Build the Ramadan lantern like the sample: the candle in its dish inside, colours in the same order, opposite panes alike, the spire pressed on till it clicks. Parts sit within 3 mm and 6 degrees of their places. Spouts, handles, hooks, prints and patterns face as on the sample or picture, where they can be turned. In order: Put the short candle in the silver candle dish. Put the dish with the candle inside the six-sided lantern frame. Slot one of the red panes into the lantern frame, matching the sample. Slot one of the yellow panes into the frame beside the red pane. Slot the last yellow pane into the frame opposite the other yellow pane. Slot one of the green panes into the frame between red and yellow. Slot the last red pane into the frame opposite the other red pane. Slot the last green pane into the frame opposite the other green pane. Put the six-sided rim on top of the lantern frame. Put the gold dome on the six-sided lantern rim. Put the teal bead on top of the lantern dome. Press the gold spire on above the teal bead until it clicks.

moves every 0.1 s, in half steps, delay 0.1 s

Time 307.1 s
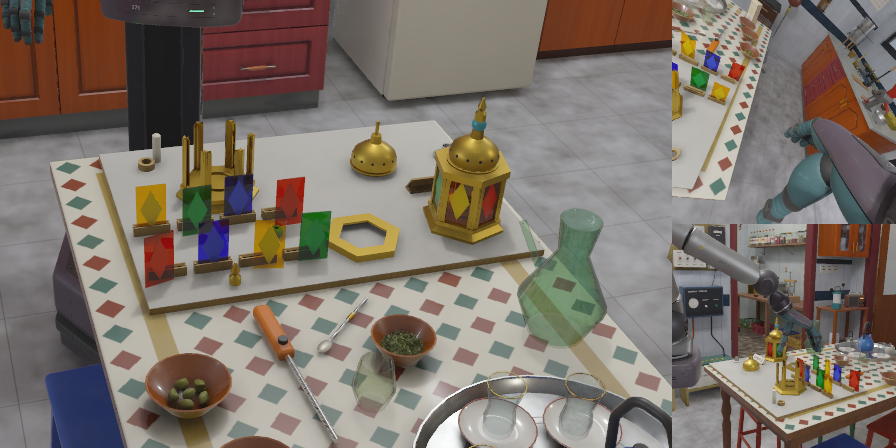C534 R384690671500600500504500400096t515488623i521606624m504606625r487607622l472604602e381597776

hold
R500500502
Ri501500500r500489501l500498501
Ri502500500m501500500r500458494l502476507
Ri502500500m502500500r502437467l506446496
Rm502500500r503449447l507439468
Rr502476456l505461455
Rr501496479l501489465
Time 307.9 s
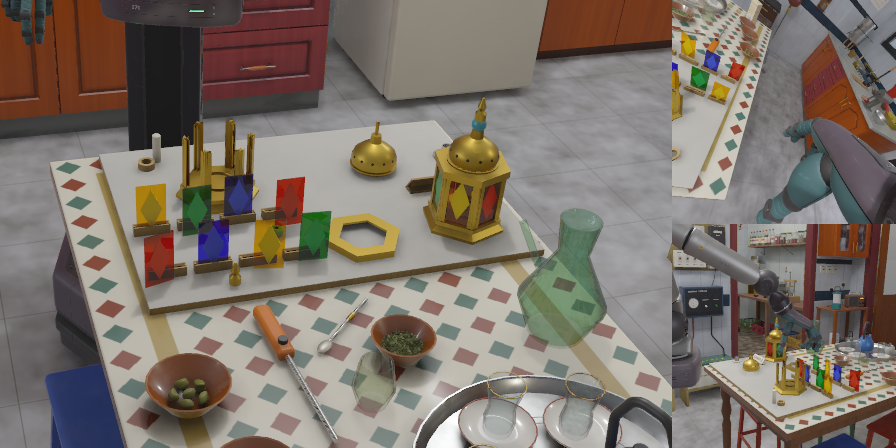C534 R383690671500600500504500400096t515488623i523605624m506606625r489543591l477550598e381597776

Rl500501483
Rt500501500i501499500m500499500r500501495
R510506502500498500500t500512501i500485501m500488500r500501496l501500497
R524520505500492500500i500485501
R545542507500486500500t500514501i500487500m500488500
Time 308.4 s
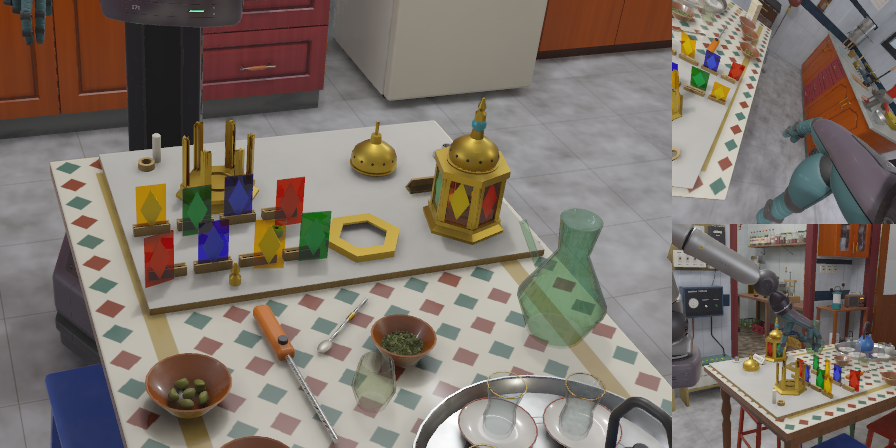C534 R384691671500600500504500400096t515491624i524601625m506603625r490540567l479539560e381597776

R565564511500478500500t500512500i500489500m500488500
R583580515500474500500t500513500i500488500m500488500
R592590517500470500500t500513500i500488500m500488500
R598592518500468500500t500512500i500488500m500488500
R600594519500468500500t500510500i500489500m500488500
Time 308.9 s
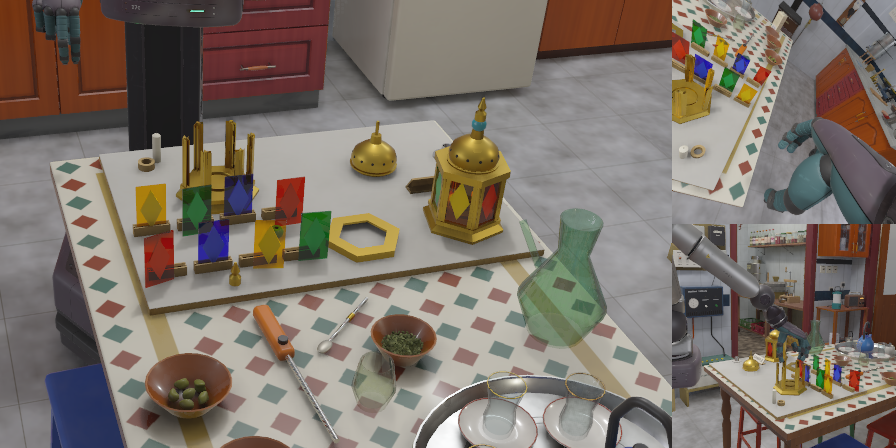C534 R397704673500600500519500402054t515512624i523579625m506583625r490540566l479539560e378598769

R598594518498468500500t500509500i500495500m500489500
R598594518498468500500t500502500i500496500m500495500
R596592518500470500500t500503500m500497500
R592586517500470500500
R579574514500474500500t501509498i500495499m500495498r500500498l500500498
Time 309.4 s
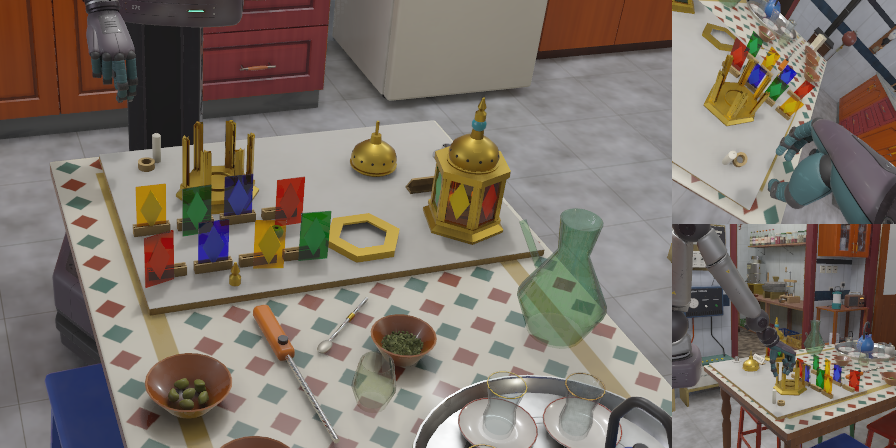C534 R418724676500600500541500409032t515522625i523569625m506570625r490540566l479539560e382600747

R559556512500480500500t500503499i500498499m500498499r500500499l500500499
R535534509500488500500t499500500i500501500m500501500r500501500l500500501
R517516506t499497501m500502501r500500501l500500501
hold
hold
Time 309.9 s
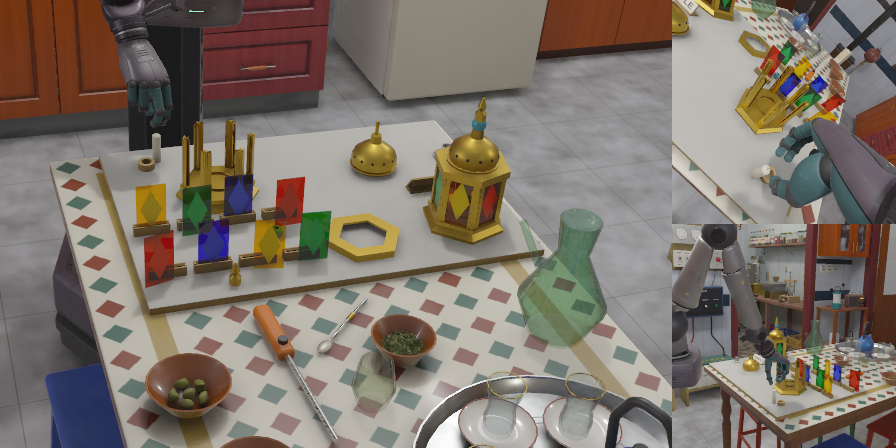C534 R430735679500600500553500415027t515526624i523567625m506568625r490540566l479539560e389604731

hold
R502514500
R502528500
R502546500
R500552500
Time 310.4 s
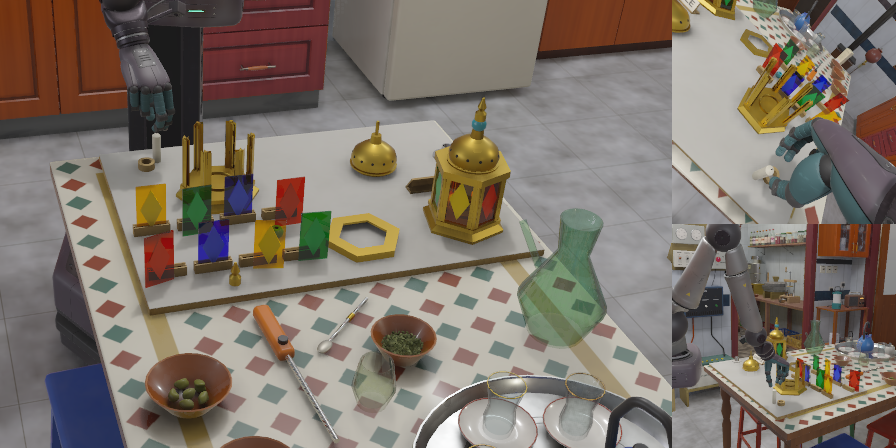C534 R430738678500600500553500415028t515525624i523568625m506568625r490540566l479539560e389606728

R500550502
R500540502t500506500i500496500m500495500
R500528502
R500516502i500495500m500495500
Rt500504500i500495500m500495500
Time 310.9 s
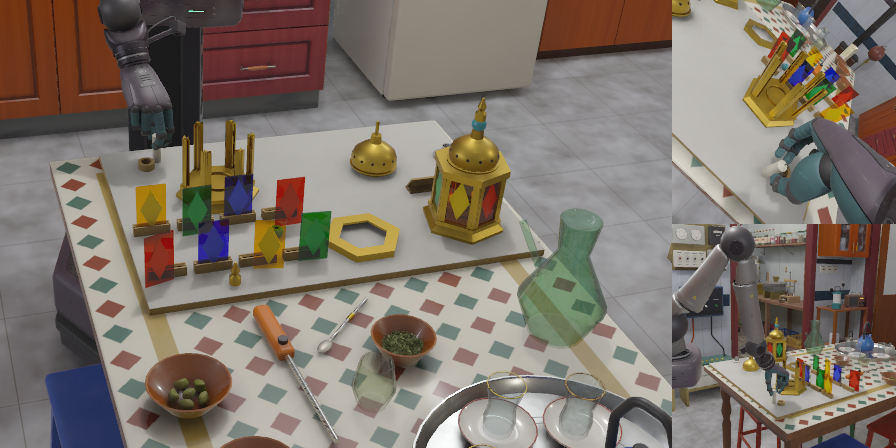C534 R430747678500600500553500415019t515530624i523564625m506564625r490540566l479539560e391612718

Rt500504500i500495500m500495500
Rt500504500i500495500m500495500
Rt500504500i500495500m500495500
Rt500499500i500499500m500495500
Rm500495500
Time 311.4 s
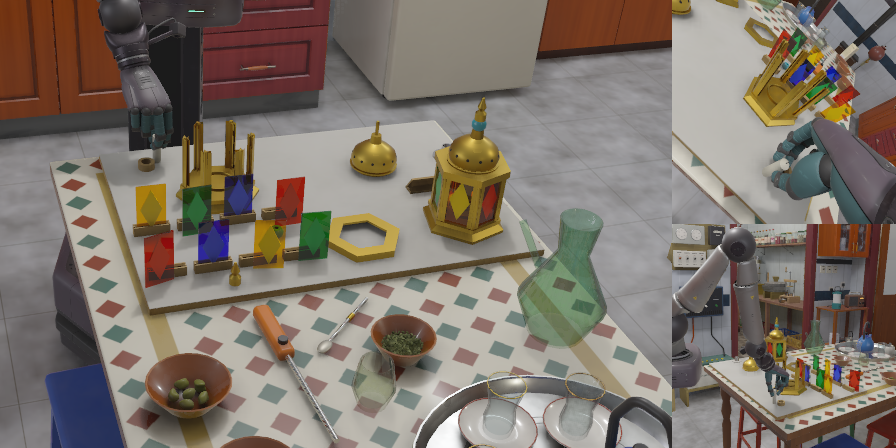C534 R430748678500600500553500415009t515534625i524558626m506557626r490540566l479539560e391613717

Rt501506498i500497499m500499499
Rt501514496i499494498m500498498r500500498l500500498
R500492502r500500497l501500497
R500482502i499493498m500496498r500500497
R500468502t502512497m500495498r500500497l501501497
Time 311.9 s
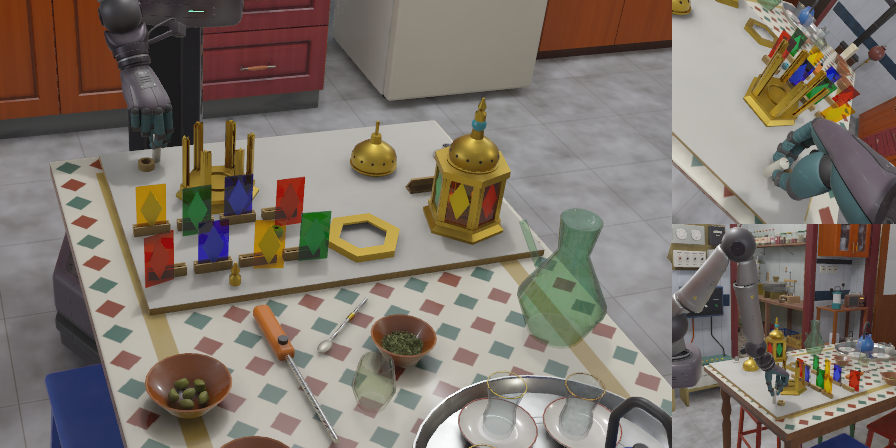C534 R430747678500600500553500415007t514536624i524558626m506556625r490540564l479539558e391613717

R500460502t502512496i498492497m500495497r500500497
R500460502r500500497l500500498
R500464502t502512496r500500497l500500498
Rt502513496l500500498
R500488502i498491497r500501497l500501498
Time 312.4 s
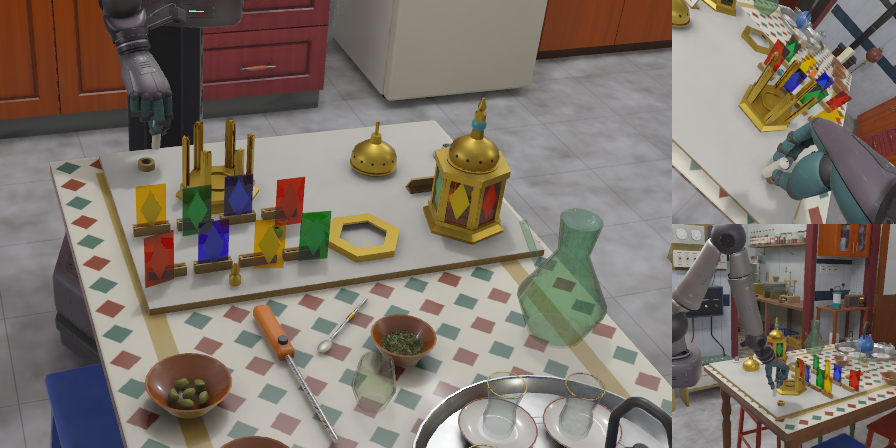C534 R430740678500600500553500415006t515536624i524558625m506556625r490540560l479540554e391607724

Rm500495498l500501498
Rt502514496
Rr499501499l500501499
Rt502514495m499494497l500501499
Ri498490496r500501499
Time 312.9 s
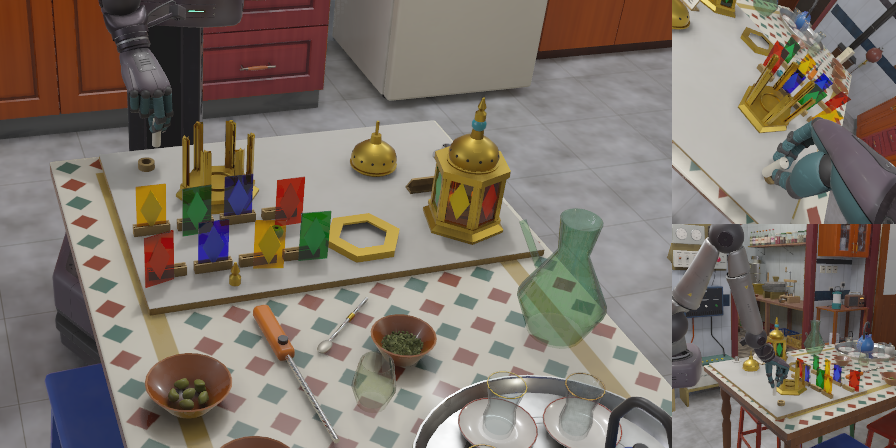C534 R430739678500600500553500415006t515536624i524558626m507556625r490541557l478541552e390607726

hold
R502498502t502515495i498489496r500502499
hold
Rt502516494
Rm500494497
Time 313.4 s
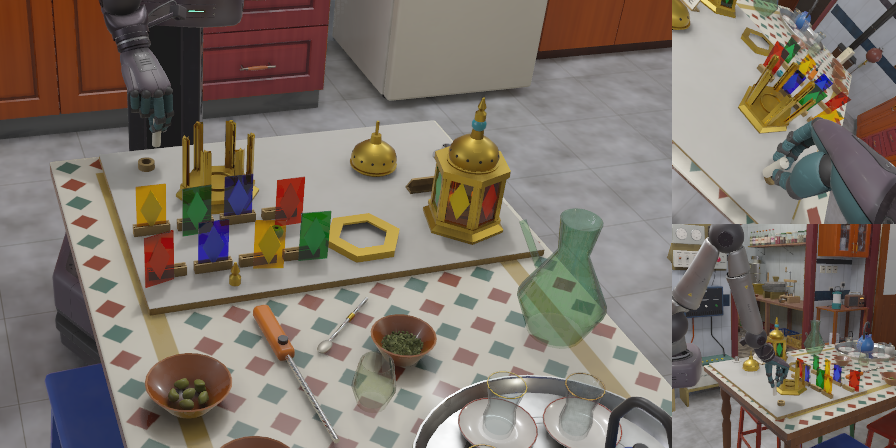C534 R430739678500600500553500415006t515536624i524558625m506555625r490543556l478542551e390607726

hold
hold
R515486505498498500500
R533470509498496500500
R565452513498492498500
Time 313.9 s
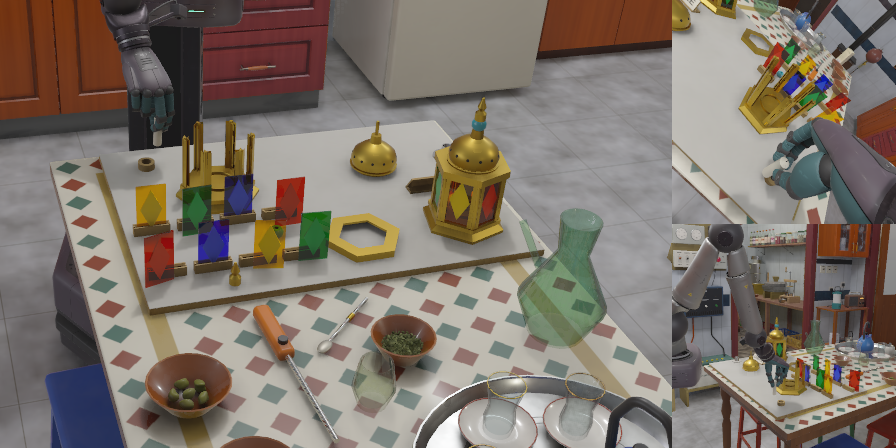C534 R431738679500600500553500415006t515536624i524558625m506555625r490543556l478542551e391606726

R589442514500488498500
R611440519500486498500
R621444519500486498500
R628452522500486498500
R632460521500486498500
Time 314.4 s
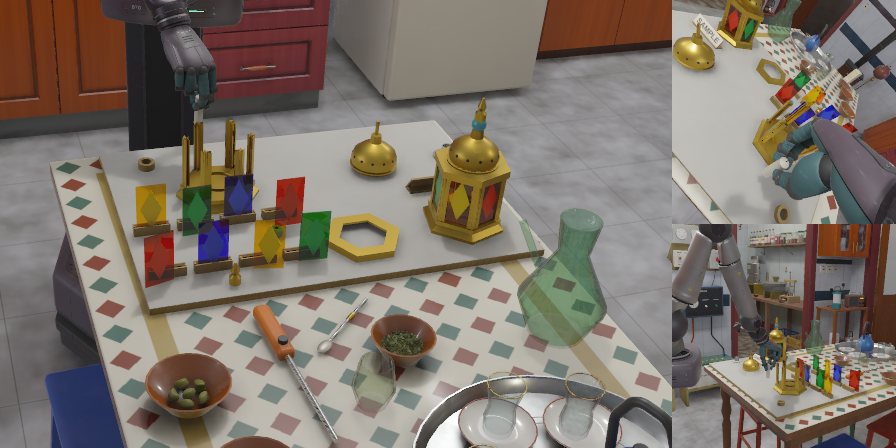C534 R452727682501600500560499420006t515536624i524558625m506555625r490543556l478542551e403599733

R636468522500484498500
R638476522499484496500
R638484524501486496500
R638488522499486496500
R638494522498486498500
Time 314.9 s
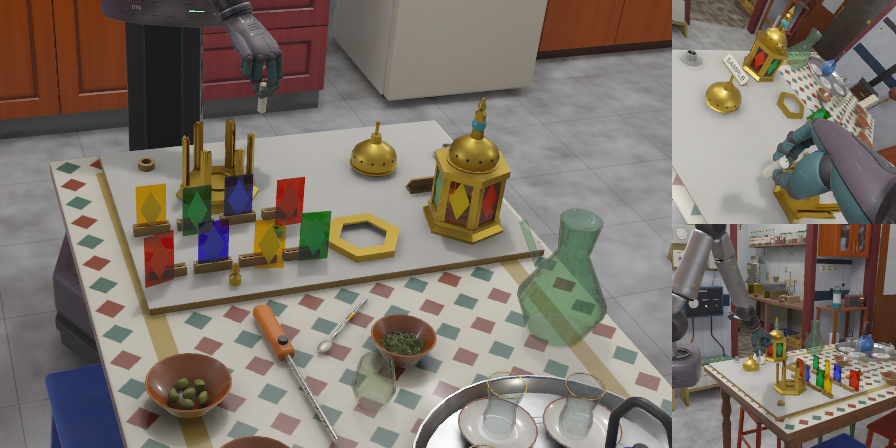C534 R481722686503600500569498427006t515536624i524558625m506555625r490543556l478542551e421596736

R638500522498484498500
R638504524500484498500
R638508524500484498500
R638510524498486498500t503515495i497488496m500494498
R638514524498486498500
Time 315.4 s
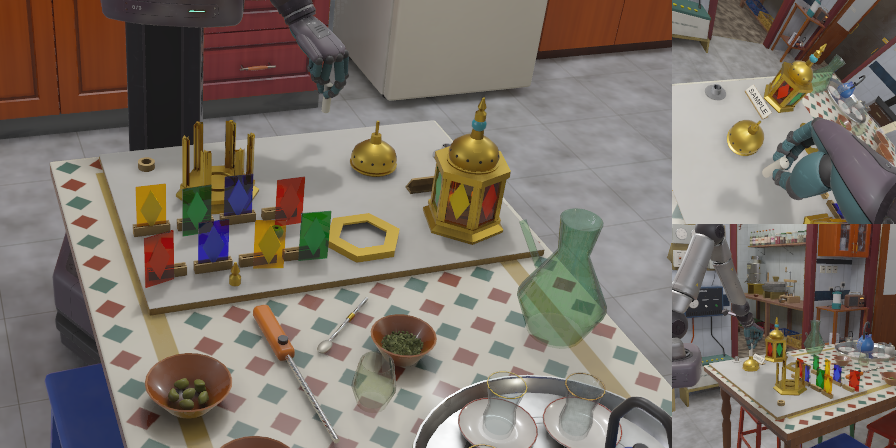C534 R510722691504600501576498435006t515536624i524558625m506555625r490543556l478542551e442599736

R636518522499486496500
R634522522499486496500
R634526522501486496500
R634526522498484498500
R634530524498484498500
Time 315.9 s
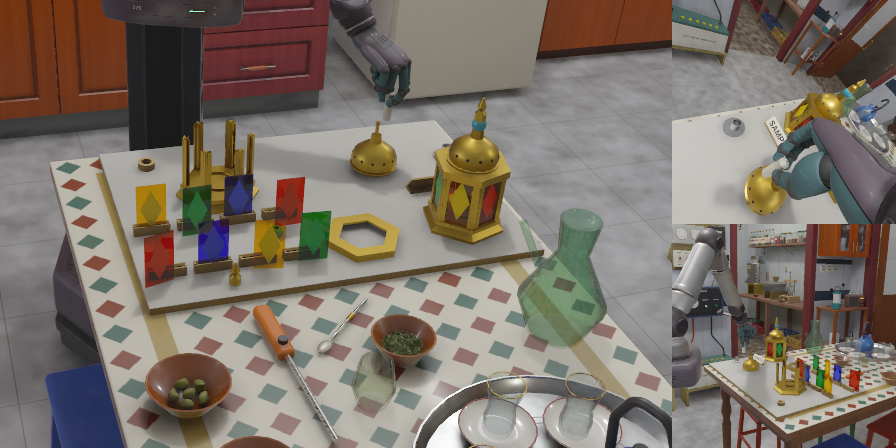C534 R540727695505600501582496444006t515536624i523558626m506555625r490543556l478542551e461608737

R630532523498486498500
R614532519498488498500
R595528515501490496500
R563524511
R535524507500496498500
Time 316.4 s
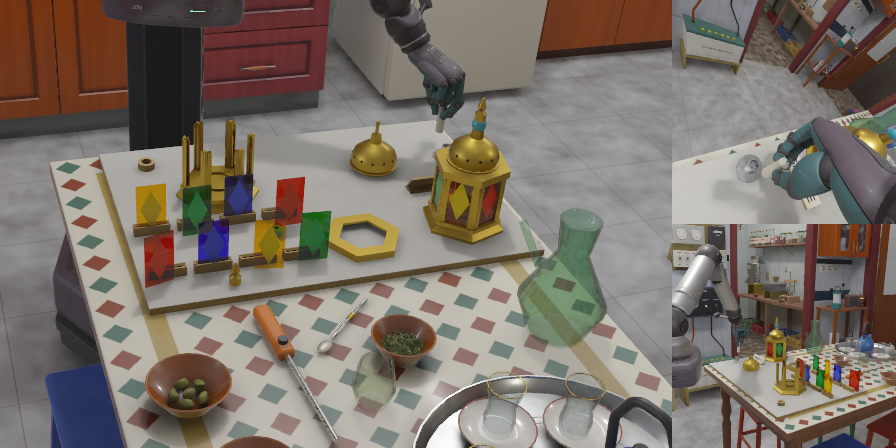C534 R565734699506600502588495452006t515536624i523558626m506555625r490543556l478542551e478621737

R515528505
R505534503
R502526502
hold
R498502502
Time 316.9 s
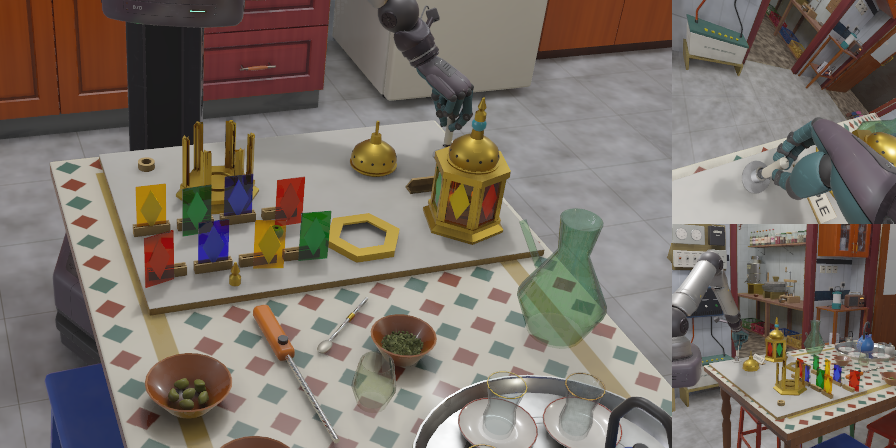C534 R568740700507600502588495453006t515536624i523558626m506555625r490543556l478542551e482627736

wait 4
R496498501
hold
hold
hold
R501500506498500500500
R504504509496500499500
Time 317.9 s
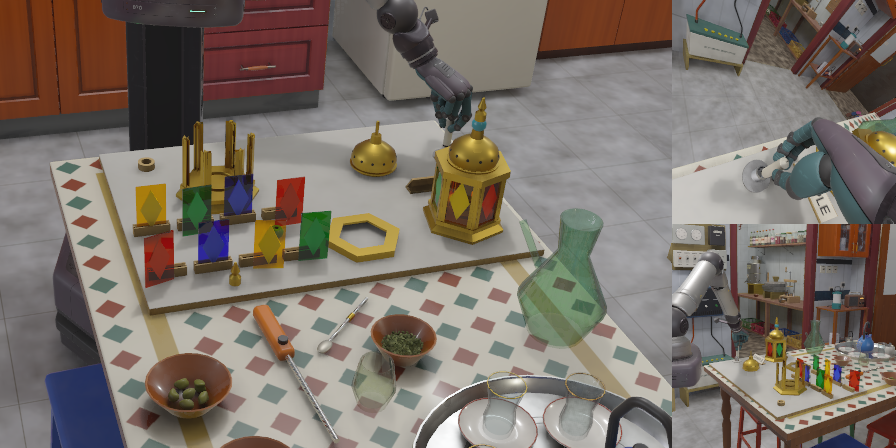C534 R568740700507600502588495453006t515536624i523558626m506555625r490543556l478542551e482627735

R504510509
R501514506
R498518502498500502500
R498520502
R498522502
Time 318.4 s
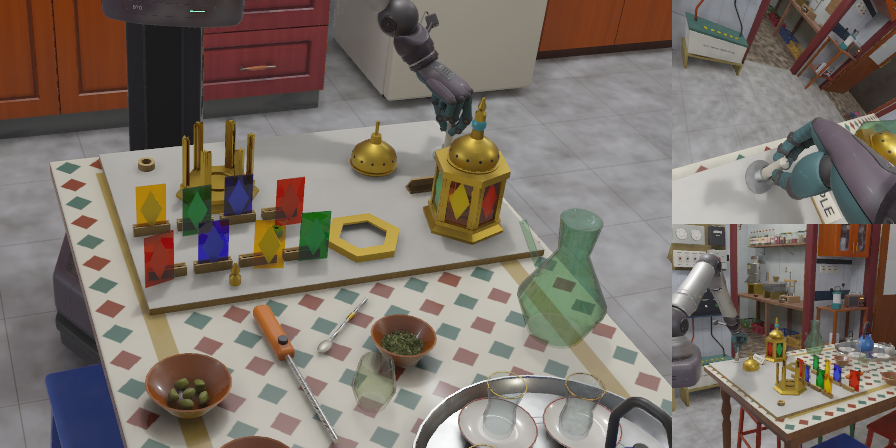C534 R569743700507600500588494453006t515536624i523558626m506555625r490543556l478542551e484629737

R498528502
R498530502
R498530502
hold
Rt501512496i499491496m500497498
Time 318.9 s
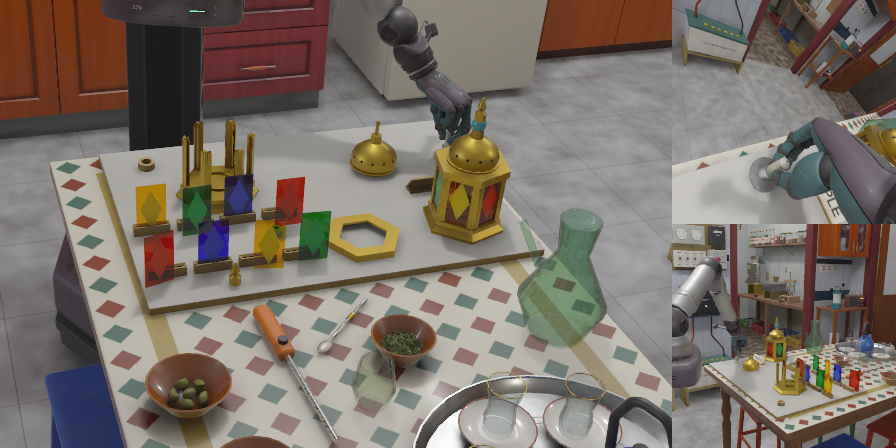C534 R569747700507600499588494453006t515536624i523558626m506555625r490543556l478542551e486632737

R496506501t500504499i500497499m500499500
R496498501t500499500i500502500m500502500
Rt500497500i500504501m500504501
R498496502t500496500i500505500m500506500
Rt500486500i499512499m500517500r500498504l500498504
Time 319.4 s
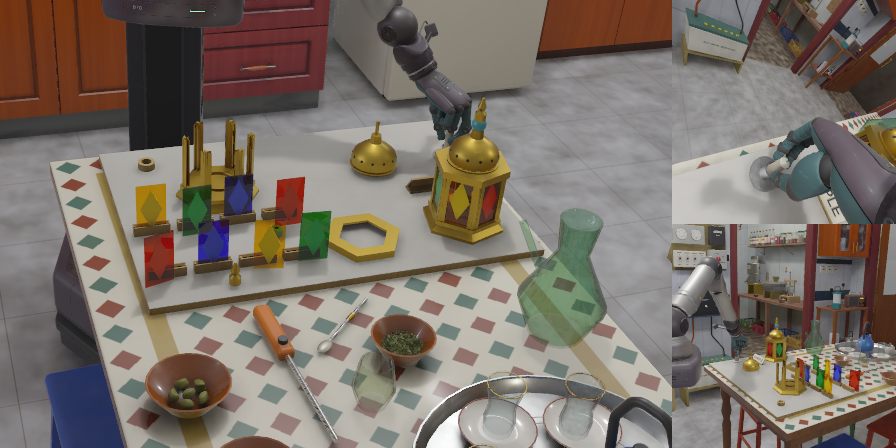C534 R569748700506600500588494453011t515533624i524561626m506557625r490543556l478542551e486632737

Rt500490500i499511499m500514500r500499503l500499503
Rm500509500r500498507l501498506
Ri500502500r500500504l500500503
Rr500500504l500500503
Rr500500502l500500502
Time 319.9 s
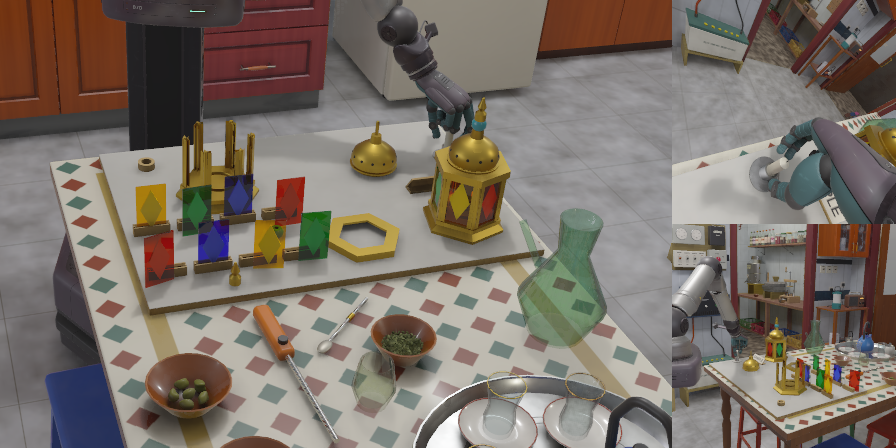C534 R569747700506600500588494453034t515522624i523572625m506572625r490541563l478540557e486632737

R500502502500500502500r500500502
R502510502500500510500
R504522503500500512500r500499501l501500501
R502532500500500510500r500499501
R500534502t500505500i500496500m500496500r500499501
R498524500
